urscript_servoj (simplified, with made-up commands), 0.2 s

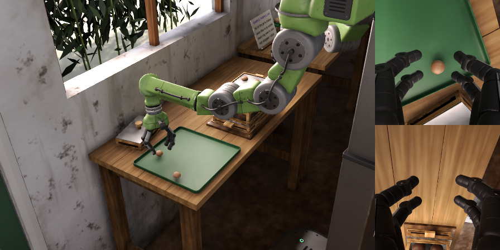R joints 36 35 35 25 141 117 -91, 550 -533 131, 0 0 -100, -96 -27 0, 54, tips 18 -35 147, 18 35 146, -18 35 147, -18 -35 146. L joints 12 19 36 39 133 124 11, 564 311 61, -12 4 -99, 39 92 -1, 47, tips 18 32 147, 18 -32 147, -18 -31 147, -18 31 147. Torso joints 746. Base. Camera -416 1125 960, 60 -59 -54, -73 -69 -5
right: servoj([0.6245, 0.6082, 0.6150, 0.4450, 2.4596, 2.0464, -1.5879])
right: rq_move(146)
right: set_thumb([0.018, -0.035, 0.147])
right: set_index([0.018, 0.035, 0.146])
right: set_middle([-0.018, 0.035, 0.147])
right: set_ring([-0.018, -0.035, 0.146])
left: servoj([0.2015, 0.3345, 0.6253, 0.6816, 2.3217, 2.1696, 0.1996])
left: rq_move(160)
left: set_thumb([0.018, 0.032, 0.147])
left: set_index([0.018, -0.032, 0.147])
left: set_middle([-0.018, -0.031, 0.147])
left: set_ring([-0.018, 0.031, 0.147])
set_torso([0.746])
set_base([0.000, 0.000, 0.0000])

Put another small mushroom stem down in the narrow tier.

right: set_thumb([0.018, -0.035, 0.146])
right: set_middle([-0.018, 0.035, 0.146])
left: servoj([0.2015, 0.3295, 0.6256, 0.6875, 2.3227, 2.1635, 0.2025])
left: set_middle([-0.018, -0.032, 0.147])
left: set_ring([-0.018, 0.032, 0.147])
set_base([0.000, 0.000, 0.0001])
